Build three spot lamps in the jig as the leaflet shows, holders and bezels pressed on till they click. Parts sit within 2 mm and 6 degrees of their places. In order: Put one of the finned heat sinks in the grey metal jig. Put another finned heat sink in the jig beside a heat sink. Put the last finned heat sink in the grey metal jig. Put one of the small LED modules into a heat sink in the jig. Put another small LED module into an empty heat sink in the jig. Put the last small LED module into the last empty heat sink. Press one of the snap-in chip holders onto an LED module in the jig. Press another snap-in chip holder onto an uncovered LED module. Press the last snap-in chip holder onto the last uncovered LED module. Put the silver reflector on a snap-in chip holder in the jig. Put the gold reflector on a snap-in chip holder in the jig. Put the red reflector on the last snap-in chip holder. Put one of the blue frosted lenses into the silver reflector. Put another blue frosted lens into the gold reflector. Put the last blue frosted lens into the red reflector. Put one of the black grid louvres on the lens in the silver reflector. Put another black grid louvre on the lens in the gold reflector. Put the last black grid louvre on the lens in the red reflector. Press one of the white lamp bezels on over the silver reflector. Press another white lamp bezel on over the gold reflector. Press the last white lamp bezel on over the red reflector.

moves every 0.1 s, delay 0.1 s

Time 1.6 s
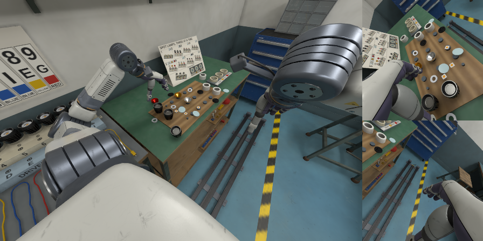C548 R556567309500600500566500575096t515488623i521606624m504606625r487607622l472604602e608528244 L469589372500600500434500425096t515512623i521394624m504394625r487393622l472396602e397587316 E541548

hold
R500498500 L500498500
R500494500e500495500 L500495500e500495500
R500489500e500488500 L500489500e500488500
R500483500e500482500 L500482500e500482499
R500478500e500477500 L500477500e500477500
R500472500e500474500 L500472500e500474501
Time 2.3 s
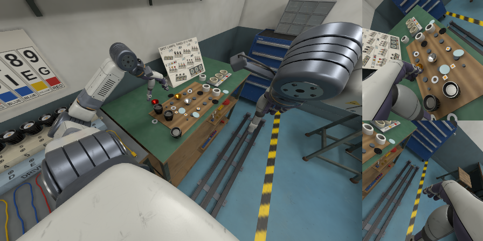C548 R556567309500600500566500575096t515488623i521606624m504606625r487607622l472604602e608528244 L469589372500600500434500425096t515512623i521394624m504394625r487393622l472396602e397587316 E541548

R500469500e499472500 L500470500e500472502
R500470500e499472500 L500470500e500472502
R500474500e500474500 L500474500e500474501
R500476500e500475500 L500475500e500475500
R500476500e500476500 L500476500e500476500
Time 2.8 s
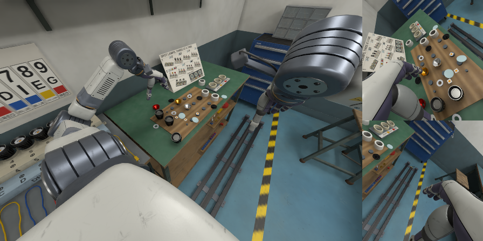C548 R556565309500600500566500575096t515488623i521606624m504606625r487607622l472604602e608527244 L469587373500600500434500425096t515512623i521394624m504394625r487393622l472396602e397586317 E541548

R500477500e500477500 L500477500e500477499
R500476500e500476500 L500477500e500477499
R500476500e500476500 L500476500e500476499
R500474500e500474500 L500474500e500474500
R500474500e500475500 L500474500e500474500
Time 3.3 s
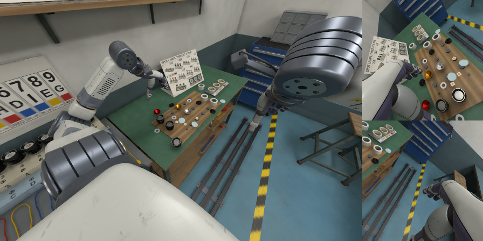C548 R556565309500600500566500575096t515488623i521606624m504606625r487607622l472604602e608527244 L469587373500600500434500425096t515512623i521394624m504394625r487393622l472396602e397586316 E541548

R500474500e500474500 L500474500e500474500
R500475500e500474500 L500475500e500475500
R500476500e500475500 L500476500e500475500
R500476500e500476500 L500476500e500476500
R500476500e500476500 L500476500e500476500
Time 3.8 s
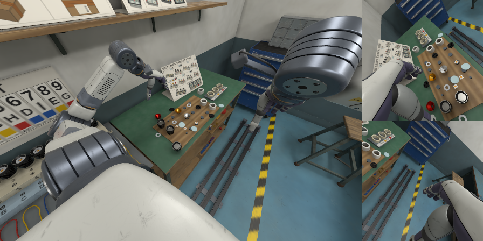C548 R556565309500600500566500575096t515488623i521606624m504606625r487607622l472604602e608527244 L469587373500600500434500425096t515512623i521394624m504394625r487393622l472396602e397586316 E541548

R500477500e500476500 L500477500e500477499
R500480500e501478500 L500481500e500479498
R500486500e501483501 L500486500e500484497
R500492500 L500492500e500490498
hold
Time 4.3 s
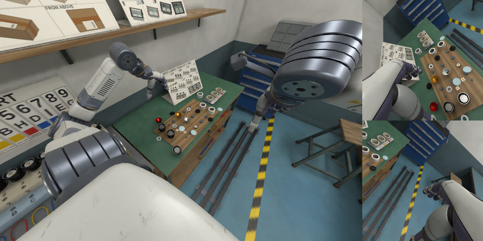C548 R556567309500600500566500575096t515488623i521606624m504606625r487607622l472604602e608528244 L469589373500600500434500425096t515512623i521394624m504394625r487393622l472396602e397587316 E541548

hold
hold
hold
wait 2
B502500504
B504500510
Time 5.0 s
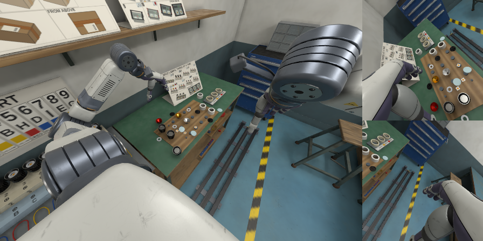C548 R556567309500600500566500575096t515488623i521606624m504606625r487607622l472604602e608528244 L469589373500600500434500425096t515512623i521394624m504394625r487393622l472396602e397587316 E541548

B507500518
B510500524
B514500531
B518500538
B521499545
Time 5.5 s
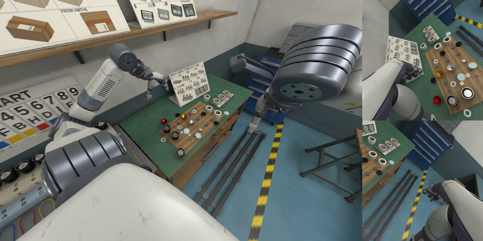C548 R556567309500600500566500575096t515488623i521606624m504606625r487607622l472604602e608528244 L469589373500600500434500425096t515512623i521394624m504394625r487393622l472396602e397587316 E541548

B523498550
B527497556
B530496562
B533493567
B536491571
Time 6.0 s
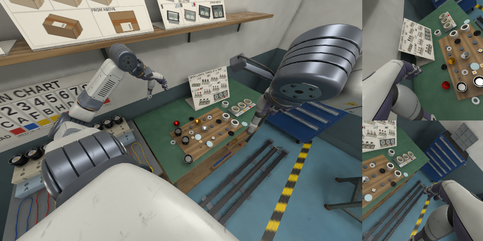C548 R556567309500600500566500575096t515488623i521606624m504606625r487607622l472604602e607528240 L469589373500600500434500425096t515512623i521394624m504394625r487393622l472396602e398587317 E541548

B539489575
B541486579
B543482582
B543479584
B544476587
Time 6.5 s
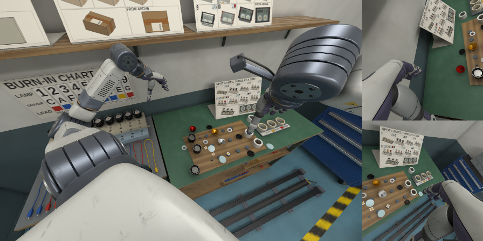C548 R556567309500600500566500575096t515488623i521606624m504606625r487607622l472604602e607528239 L469589372500600500434500425096t515512623i521394624m504394625r487393622l472396602e398587317 E541548

B543472588
B542468589
B540467588
B538464589
B534462588
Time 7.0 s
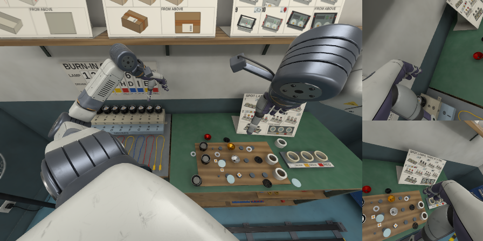C548 R555567309500600500566500575096t515488623i521606624m504606625r487607622l472604602e606528240 L469589373500600500434500425096t515512623i521394624m504394625r487393622l472396602e398587318 E541548

B532461587
B528461584
B524461583
B520463579
B516464575
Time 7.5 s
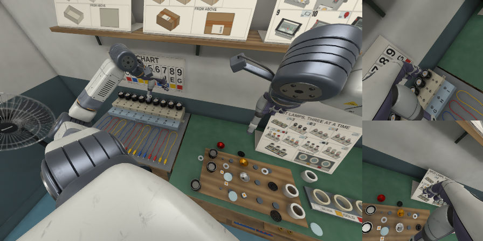C548 R555567309500600500566500575096t515488623i521606624m504606625r487607622l472604602e608528244 L469589373500600500434500425096t515512623i521394624m504394625r487393622l472396602e397587316 E541548

B513465571
B511468566
B509471562
B506474556
B504477550
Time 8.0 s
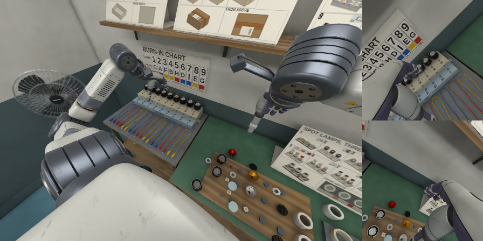C548 R555567309500600500566500575096t515488623i521606624m504606625r487607622l472604602e607528242 L469589373500600500434500425096t515512623i521394624m504394625r487393622l472396602e398587318 E541548

B502480545
B501484538
B501487532
B501490525
B501492518
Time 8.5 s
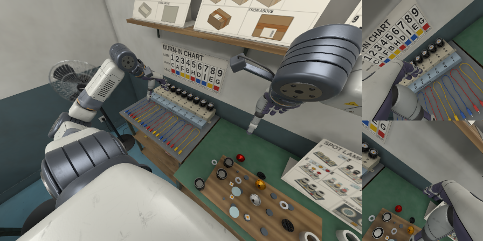C548 R556567309500600500566500575096t515488623i521606624m504606625r487607622l472604602e608528243 L469589373500600500434500425096t515512623i521394624m504394625r487393622l472396602e398587317 E541548

B500496510
hold
hold
hold
hold
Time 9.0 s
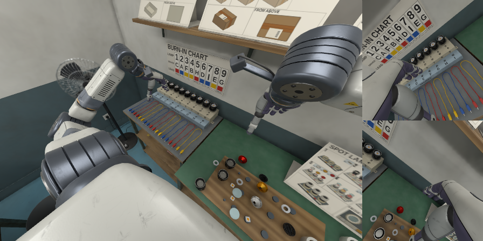C548 R556567309500600500566500575096t515488623i521606624m504606625r487607622l472604602e608528244 L469589373500600500434500425096t515512623i521394624m504394625r487393622l472396602e397587316 E541548

hold
hold
hold
hold
hold
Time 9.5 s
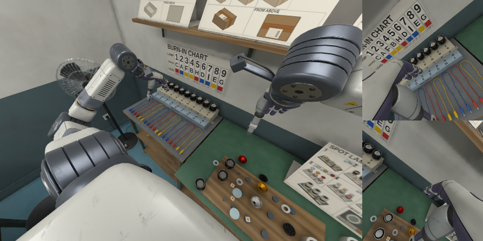C548 R556567309500600500566500575096t515488623i521606624m504606625r487607622l472604602e608528244 L469589373500600500434500425096t515512623i521394624m504394625r487393622l472396602e397587316 E541548

hold
hold
E496500
E480502
E451506
E416510
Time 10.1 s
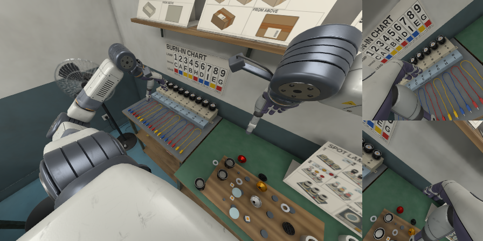C548 R554567310500600500564500577096t515488623i521606624m504606625r487607622l472604602e608528246 L466589372500600500436500423096t515512623i521394624m504394625r487393622l472396602e396587314 E540548

E385513
E362516
E352517
E356517
E372515
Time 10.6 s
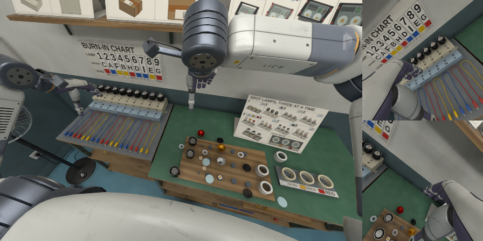C552 R501566328500600500513500599096t515488623i521606624m504606625r487607622l472604602e581527303 L394587333500600500487500401096t515512623i521394624m504394625r487393622l472396602e365585246 E508552

E399511
E436507
hold
hold
hold
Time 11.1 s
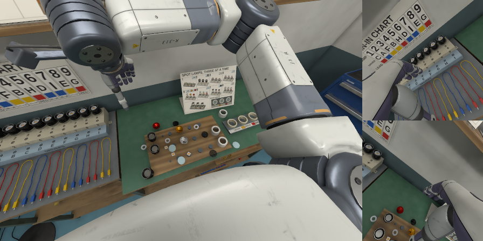C556 R451564318500600500463500593096t515488623i521606624m504606625r487607622l472604602e534525334 L355586270500600500537500407096t515512623i521394624m504394625r487393622l472396602e373584180 E479555

hold
hold
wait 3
Ri501500500m501500500r500484501l500495502
Ri502500500r500456492l502471507
Ri502500500m502500500r502439465l506443491
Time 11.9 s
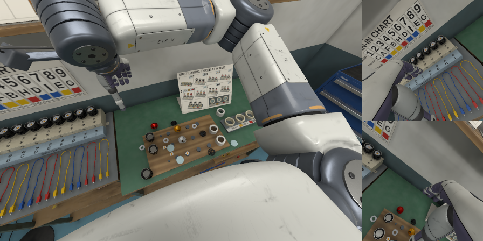C556 R451564317500600500462500593096t515488623i522605624m505606625r487585622l472594607e533525335 L355586269500600500538500407096t515512623i521394624m504394625r487393622l472396602e373584179 E478555

Rr503454448l507443463
Rl504469455
Rr501497482l500493469
Rl500500490
Rr500501496l501501495
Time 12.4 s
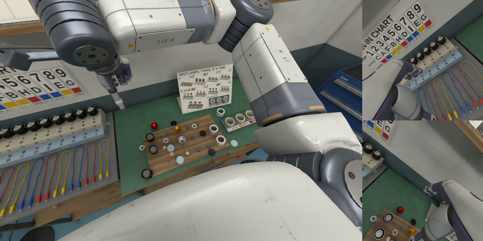C556 R451564317500600500462500593096t515488623i523606624m506606625r490539570l478538563e533525335 L355586269500600500538500407096t515512623i521394624m504394625r487393622l472396602e373584179 E478555

R499501499499500500500r500501496
R498504497496501501500l500500499
R495509492491502503500l500500499e500507502
R492515487486503505500l501500500e499512503
R489519481480504506500l501500500e499516504
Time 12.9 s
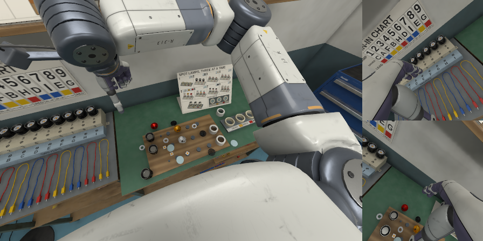C556 R449566315498600493464506593096t515488623i523606624m506606625r490540566l479539559e533527335 L355586269500600500538500407096t515512623i521394624m504394625r487393622l472396602e373584179 E478555

R486522474473506507500e499521505
R483523468467510508500e499528506
R480521463461513509500e500532506
R478517459455517508500e500535505
R476511457449521507500e501541504
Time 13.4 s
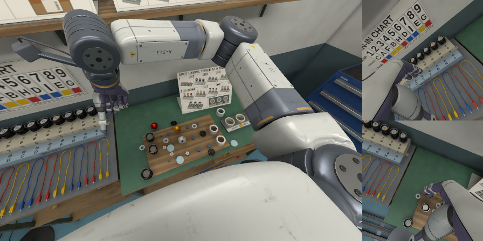C556 R441576299482583447474548584096t515488623i523606624m506606625r490540566l479539560e532537337 L355586269500600500538500407096t515512623i521394624m504394625r487393622l472396602e374584179 E478555

R474503458443525504500e500546502
R471494463438529501500e501548500
R469487473433532497500e505550498
R467481486429535493500e506553495
R467478502426536489500e508550493
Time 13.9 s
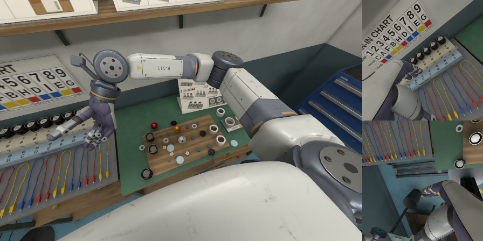C556 R426572280445509417497599512096t515488623i523606624m506606625r490540566l479539560e532558338 L355586269500600500538500407096t515512623i521394624m504394625r487393622l472396602e374584179 E478555

R467480517425535485500e508547491
R470485530425533482500e509541490
R474492540425531479500e510536490
R479501546427529478500e512529491
R484510549429527477500
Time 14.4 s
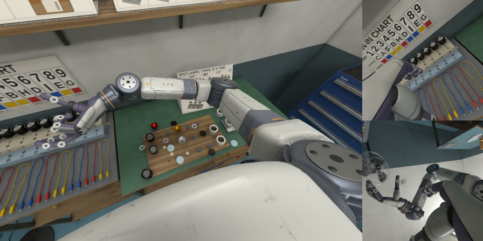C556 R410563294407466486497545411096t515488623i523606624m506606625r490540566l479539560e535578334 L355586269500600500538500407096t515512623i521394624m504394625r487393622l472396602e374584179 E478555

R489520548431526477500
R495529546432525477500
R501538541435525478500
R507546537437525478500
R512552530440525478500
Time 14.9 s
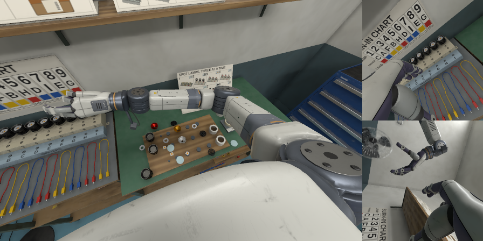C556 R407580319413529539452445432096t515488623i523606624m506606625r490540566l479539560e541586331 L355586269500600500538500407096t515512623i521394624m504394625r487393622l472396602e374584179 E478555

R518557525444525478500e511503500
R525560519448527479500e512502500
R531561515454528479500e513502500
R537561512460528480500e513504498
R542558510468527480500e515504498
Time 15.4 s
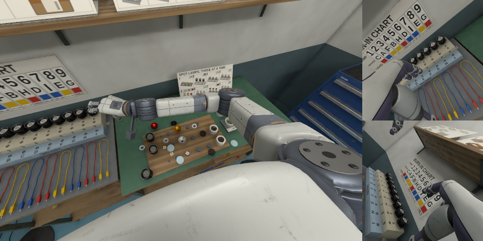C556 R419607327444579525420441507096t515488623i523606624m506606625r490540566l479539560e546587331 L355586269500600500538500407096t515512623i521394624m504394625r487393622l472396602e374584179 E478555

R547554509474526480500e516504498
R548548508480524481500e516503498
R549543508485522482500e517503498
R547537506489519483500e516502497
R544531505491516484500e515502497
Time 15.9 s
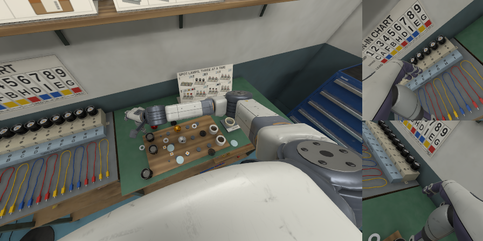C556 R445633331481598506422481560096t515488623i523606624m506606625r490540566l479539560e556590329 L355586269500600500538500407096t515512623i521394624m504394625r487393622l472396602e373584179 E478555

R539525503494514487500e512502497
R534520503495512489500
R527515501497509491500
R520510501498506493500
R511506500499503496500
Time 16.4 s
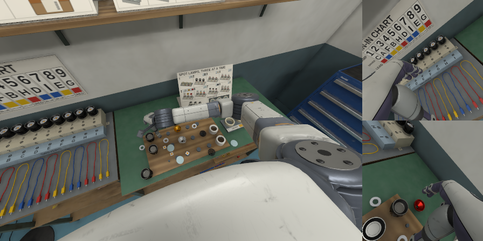C556 R460642332497600501432498573096t515488623i523606624m506606625r490540566l479539560e560591328 L355586269500600500538500407096t515512623i521394624m504394625r487393622l472396602e373584179 E478555

R505502501499502498500
hold
R500500500
hold
hold
R495505502t500510501i500486501m500489500
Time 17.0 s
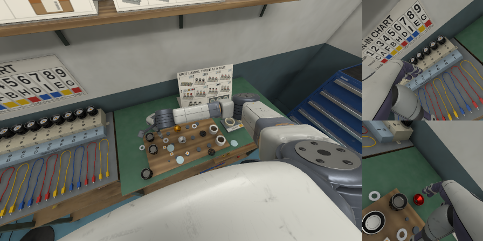C556 R462643332500600500434500575096t515488623i523606624m506606625r490540566l479539560e561591328 L355586269500600500538500407096t515512623i521394624m504394625r487393622l472396602e374584179 E478555

R489511504t500512501i500485501m500488500
R481520506t500514501i500488500m500488500
R476525507501499500500t500505500m500495500
R474528508t500505500i501498500m500495500
R476527508t500504500i500498500m500498500e475509496
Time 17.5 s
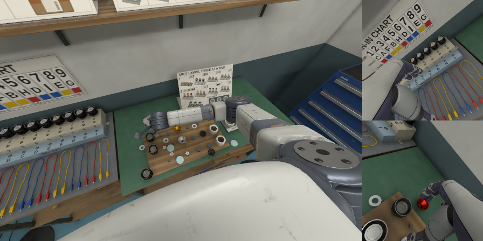C556 R455651334500600500433500574073t515502624i523589625m506592625r490540566l479539560e555594327 L355586269500600500538500407096t515512623i521394624m504394625r487393622l472396602e373584179 E478555

R481522506500500500500t500514500i500493500m500494499r500500498l500501498
R487516505t500505500i500497500m500497500r499500500l499500500
R493508503t500497500i500502500m500499500
Rr500500501l500500501
Rt500496500
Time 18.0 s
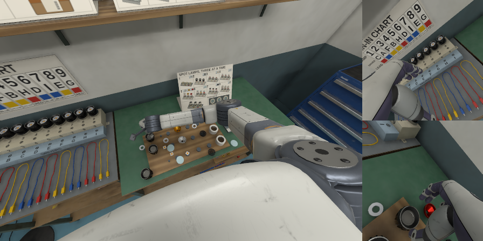C556 R447659337500600500433500574066t515507625i524588625m506588625r490540566l478539560e547597325 L355586269500600500538500407096t515512623i521394624m504394625r487393622l472396602e374584179 E478555

hold
hold
R500507500
R499516500
R499524499
R499526500
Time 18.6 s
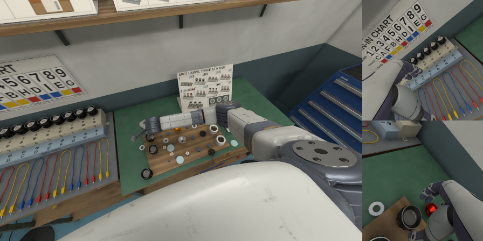C556 R447663337500600500433500574067t515506625i523588625m506588625r490540566l479539560e546598325 L355586269500600500538500407096t515512623i521394624m504394625r487393622l472396602e373584179 E478555

R500524500
R500519500
R500511500
hold
hold
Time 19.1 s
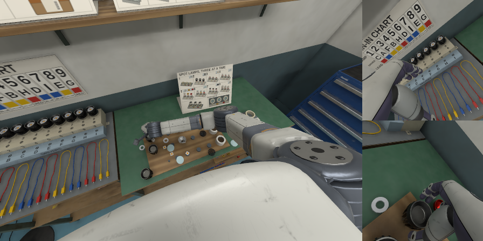C556 R447672337500600500433500574067t515506625i523588625m506588625r490540566l479539560e545603321 L355586269500600500538500407096t515512623i521394624m504394625r487393622l472396602e373584179 E478555

hold
Rt500511500i500488500m500488500
hold
Rt500511500i500489500m500489500
Rt500502500i500499500m500499500
Rt501511499i499496500m500496499r500500498l500500498
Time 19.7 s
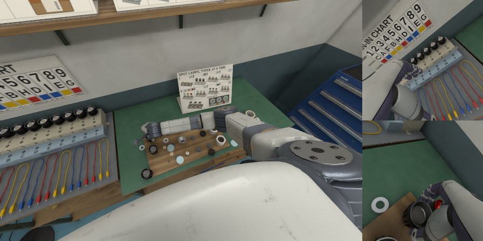C556 R447672337500600500433500574053t515511625i524579626m506579626r490540566l479539560e545603321 L355586269500600500538500407096t515512623i521394624m504394625r487393622l472396602e373584179 E478555

Rt501520497i499492499m500492498r500500497
Rt501522496i499490498m500490497r500500497l501500497
Rt501523496i499488498m500488497r500500497
Ri499487498r500500497l501501498
Rr500500497l501501498
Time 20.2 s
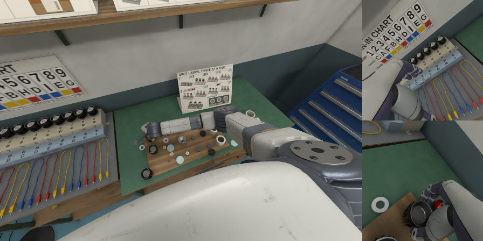C556 R447672337500600500433500574050t515513624i524579625m506579625r490540562l479540556e545603321 L355586269500600500538500407096t515512623i521394624m504394625r487393622l472396602e373584179 E478555

Rr500500497l500500498
R501499500t501523496i499488498l500500498
R503491501r500501497l500500498e503494505
R507483502500501500500e508491507
R519480505500503500500i499489499l500501498e519489508
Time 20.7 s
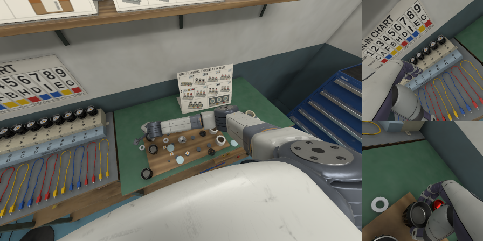C556 R448670337500600500433500574049t515514624i524578625m506578625r490541558l479540553e546602322 L355586269500600500538500407096t515512623i521394624m504394625r487393622l472396602e374584179 E478555

R532483507500504500500
R547485512500506500500r499501499
R555486513500507500500
R559486514500508500500e553485499
R560487514500508500500m500488497r500502499l500501500e553482497
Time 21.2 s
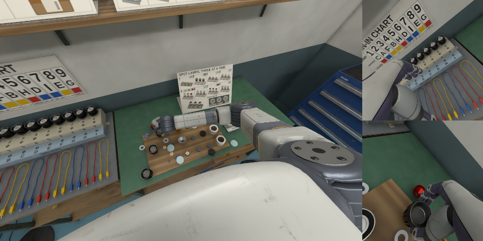C556 R469661342500600500441500581049t515514624i524578625m506578625r490542556l478541551e566596324 L355586268500600500538500407096t515512623i521394624m504394625r487393622l472396602e373584179 E478555

R560490515500509500500e551481494
R560492515500509499500e550482489
R561495514500509499500e548481486
R561496514500510500500e546479484
R561498514500510500500
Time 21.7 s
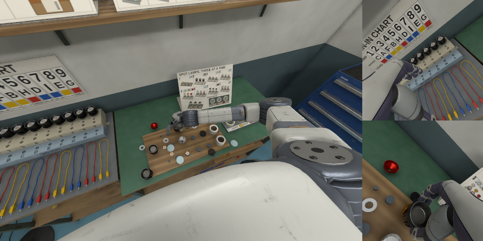C556 R498658349500600501454500589049t515514624i524578625m506578625r490543556l478542551e590587319 L355586269500600500538500407096t515512623i521394624m504394625r487393622l472396602e374584179 E478555

R560497515500510500500
R560497514499510499500
R561497515500510500500
R561498514500510500500
R561499514500510500500
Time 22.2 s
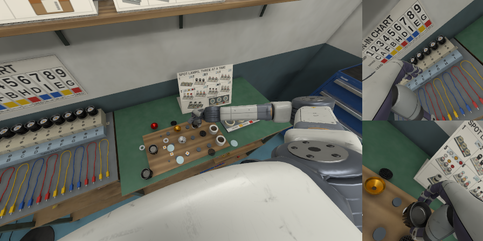C556 R527657356500600501469499595049t515514624i524578625m506578625r490543556l478542551e609576309 L355586269500600500538500407096t515512623i521394624m504394625r487393622l472396602e374584179 E478555

R561499514500510499500
R561500515500509499500
R560501515500509500500t503523496i498489498
R561502515500509500500
R561503514500509500500
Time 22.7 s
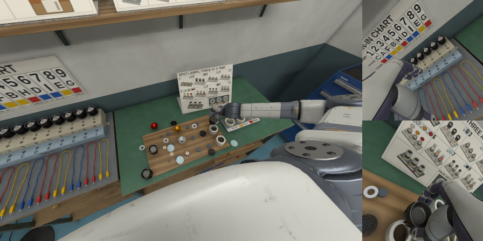C556 R556657363500600500484500599049t516513624i524578625m506578625r490543556l478542551e619565299 L355586269500600500538500407096t515512623i521394624m504394625r487393622l472396602e374584179 E478555

R561503514500508500500
R557503513500507500500
R551502512500506499500
R539502510500505500500
R528501507500504500500t500523496m500489497
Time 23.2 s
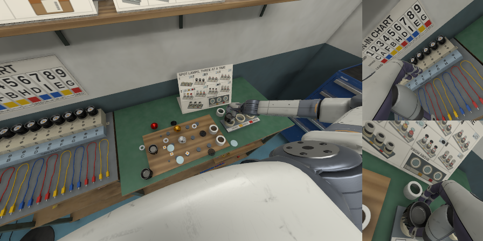C556 R580658369501600500495500600049t516513624i524578625m506578625r490543556l478542551e623559294 L355586269500600500538500407096t515512623i521394624m504394625r487393622l472396602e373584179 E478555

R515501503
R506500501
hold
hold
R498508501497500499500
R496517502495500499500
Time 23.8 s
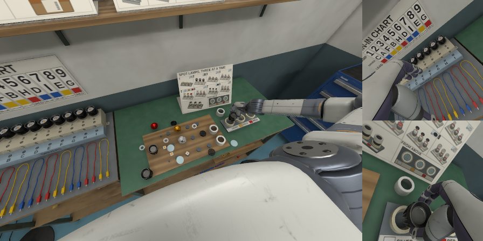C556 R585659370500600500497500600049t516513624i524578625m506578625r490543556l478542551e624558293 L355586269500600500538500407096t515512623i521394624m504394625r487393622l472396602e374584179 E478555

R497524502495500499500
R498524501e492512511
R500519499
R500511500
R500506499
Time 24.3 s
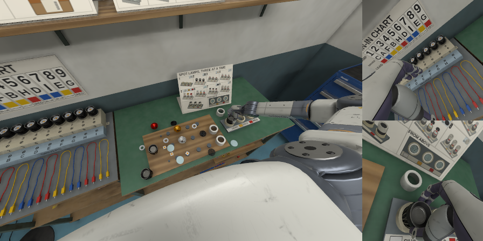C556 R584668370501600494497506600049t516513624i524578625m506578625r490543556l478542551e620564297 L355586268500600500538500407096t515512623i521394624m504394625r487393622l472396602e373584179 E478555

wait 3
R500500500t500512499i500495500m500494499
Rt501500500i500500501m500499500
Rt500498500i500502500m500502500
R500499500t500496500i500504500m500504500
Rt500494500i500508499m500508500r500499502l500499501
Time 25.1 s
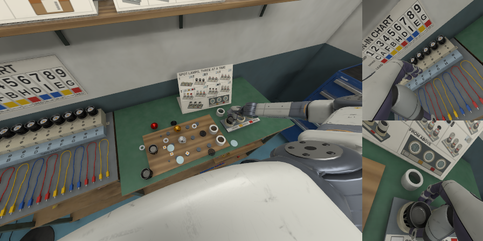C556 R584670370502600495497505600053t515511625i524579626m506579625r490543556l478542551e620564298 L355586269500600500538500407096t515512623i521394624m504394625r487393622l472396602e374584179 E478555

Rt500495500m500506500r500500504l501498505
Rt500498500i500503500r500499504l500499503
Rr500497504l501498503
Rt500501500r500497504l501498503
R500495500t500499500i500502500m500502500r500499505
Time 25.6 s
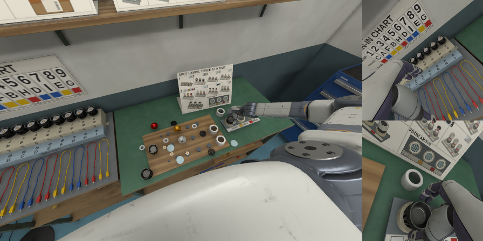C556 R584669370502600495497505600065t515506625i524586626m506586625r490541561l478539555e620564298 L355586269500600500538500407096t515512623i521394624m504394625r487393622l472396602e374584179 E478555

R500485500
R495477498500499500500r500500502l500500501
R487476494500498500500r500500501l500500501
R473480489500497500500
R459486483501496500500l500501501
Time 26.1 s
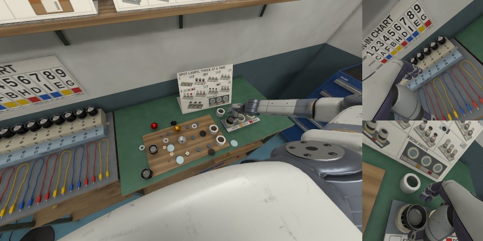C556 R581661369502600495496505600067t515506625i524588625m506588625r490540566l479538558e622560296 L355586269500600500538500407096t515512623i521394624m504394625r487393622l472396602e373584179 E478555

R449491479501495500500
R443493476500494501500
R442493476500493501500
R441493476500493501500
R441495475501493500500
